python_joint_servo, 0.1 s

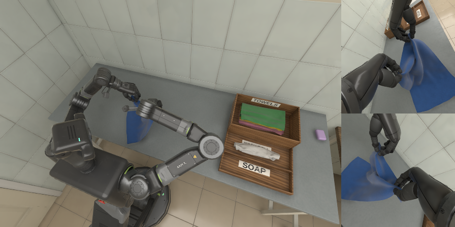R joints 121 47 -84 127 86 -83 66, 392 -108 251, 0 1 -100, 95 30 0, 3, tips 16 40 123, 21 58 125, 4 57 125, -13 52 122, -28 55 109. L joints 86 27 -47 104 86 -93 6, 440 36 250, 0 -1 -100, -40 92 -1, 0, tips 14 -42 122, 21 -58 125, 4 -56 124, -12 -52 122, -28 -54 109. Torso joints 255. Base. Camera -16 -426 1010, 48 24 -84, 34 -94 -7
right.servo_j([2.110, 0.814, -1.468, 2.214, 1.509, -1.442, 1.146])
right.gripper.move(0.003)
right.move_thumb(0.016, 0.040, 0.123)
right.move_index(0.021, 0.058, 0.125)
right.move_middle(0.004, 0.057, 0.125)
right.move_ring(-0.013, 0.052, 0.122)
right.move_little(-0.028, 0.055, 0.109)
left.servo_j([1.494, 0.468, -0.820, 1.816, 1.507, -1.616, 0.112])
left.gripper.move(0.000)
left.move_thumb(0.014, -0.042, 0.122)
left.move_index(0.021, -0.058, 0.125)
left.move_middle(0.004, -0.056, 0.124)
left.move_ring(-0.012, -0.052, 0.122)
left.move_little(-0.028, -0.054, 0.109)
torso.move(0.255)
base.move(0.000, 0.000, 0.000)

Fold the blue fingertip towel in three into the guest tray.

right.servo_j([2.134, 0.810, -1.415, 2.172, 1.580, -1.442, 1.040])
right.gripper.move(0.000)
right.move_thumb(0.017, 0.053, 0.118)
right.move_index(0.021, 0.049, 0.122)
right.move_middle(0.004, 0.053, 0.123)
right.move_little(-0.028, 0.054, 0.109)
left.servo_j([1.554, 0.482, -0.798, 1.853, 1.523, -1.663, 0.230])
left.move_thumb(0.017, -0.051, 0.118)
left.move_index(0.020, -0.049, 0.122)
left.move_middle(0.004, -0.054, 0.123)
left.move_little(-0.028, -0.055, 0.109)
